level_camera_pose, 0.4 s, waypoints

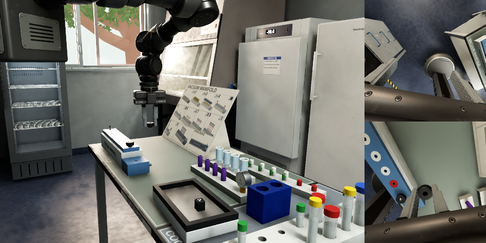R -119 214 1037, 0 100 0, 95 0 30, 26. L -722 -90 1264, 0 100 0, 96 0 -29, 110. Base. Camera 362, 0 20 98, 100 0 0
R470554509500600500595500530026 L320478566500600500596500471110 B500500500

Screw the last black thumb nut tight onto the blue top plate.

R456553526500600500566500575018
